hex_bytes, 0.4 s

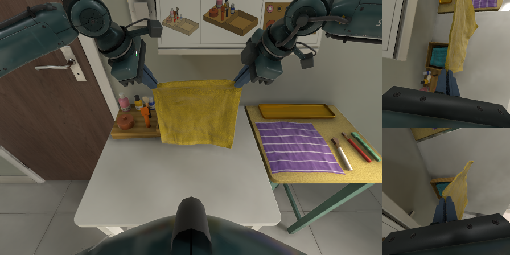R 130 252 420, -30 87 39, 0 41 -91, 4. L -107 254 418, 31 87 38, 0 40 -92, 3. Base. Head 0 46. Camera 539, 0 72 70, 100 0 0

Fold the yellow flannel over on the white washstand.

806A4E8287C481680FFFF7EEA578237D18387DAF34800800800800800
